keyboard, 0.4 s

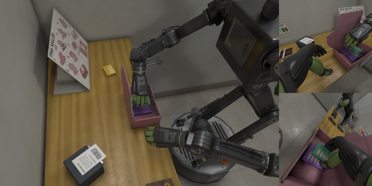R 37 842 657, -11 99 -3, 23 0 -97, 50, tips 15 13 125, 21 79 125, 4 78 126, -13 76 122, -28 74 109. L 107 794 458, -14 82 56, 99 14 3, 64, tips 15 -7 125, 21 -86 125, 4 -87 125, -12 -87 122, -27 -89 109. Base. Camera 1680, 3 77 64, 100 -4 0

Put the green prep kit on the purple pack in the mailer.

R> f37 s1 x14 thumb -1 -11 1 index 0 2 0 middle 1 5 1 ring 0 1 0
